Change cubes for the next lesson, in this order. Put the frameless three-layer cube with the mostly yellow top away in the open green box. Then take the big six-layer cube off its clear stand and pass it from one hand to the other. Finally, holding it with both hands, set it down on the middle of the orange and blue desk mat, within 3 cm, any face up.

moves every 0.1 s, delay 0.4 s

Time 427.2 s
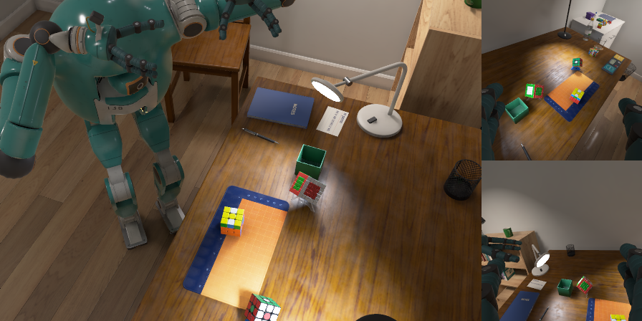C550 R454661466600509500499512401126t500425646i512574647m488574647e369713427 L509679506522550416406488467126t500575645i512426647m488426647e538700592

hold
Le502502496
Le504504492
L500500499e505504488
Le506504485
L499500500e506504484
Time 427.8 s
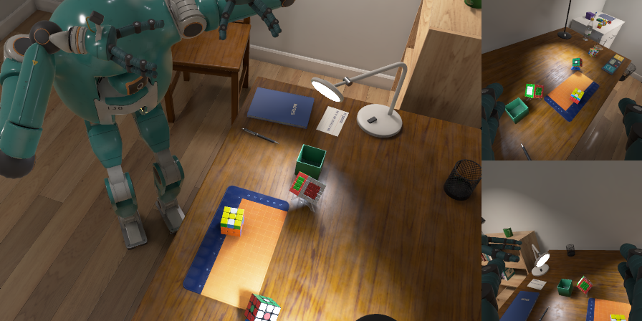C550 R454661466600508500499512401126t500425646i512574647m488574647e369713427 L509679506523550416406488467126t500575645i512426647m488426647e538700591

Re499500500 L499500500e505504485
Le505505484
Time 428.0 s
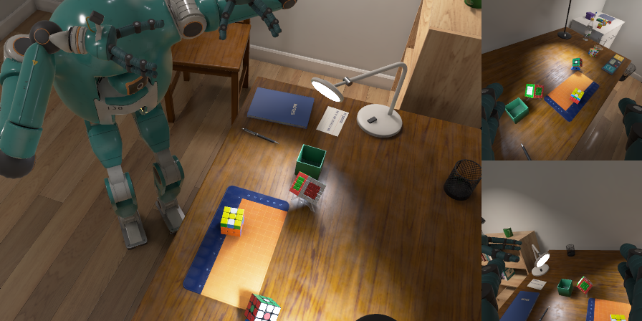C550 R454661466600508500499512401126t500425646i512574647m488574647e369713427 L509679506523550416406487467126t500575645i512426647m488426647e539701589

L500500499500501500500e504504483
Le504505483
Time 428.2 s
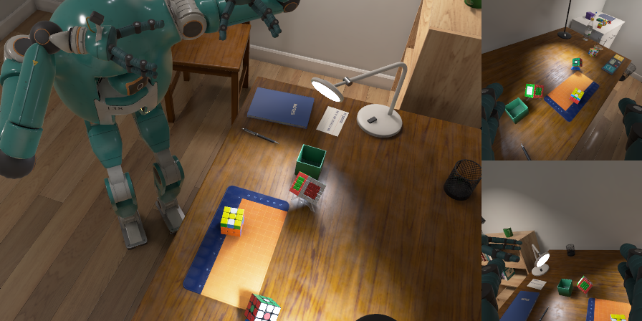C550 R454660466600508500499512401126t500425646i512574647m488574647e369713427 L509678506523550416406488467126t500575645i512426647m488426647e541702585

Le504504482
L499500500e504503481
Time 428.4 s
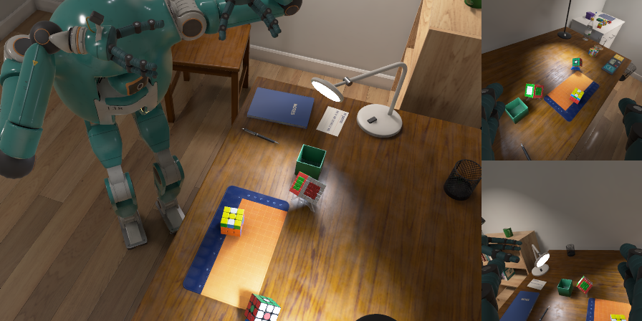C550 R454660466600508500499512401126t500425646i512574647m488574647e369713427 L509679506523550416406488467126t500575645i512426647m488426647e542703582

L499501498t500496500i500504500m500504500e503502483
L502501495t500488500i500512500m500512500e502503489
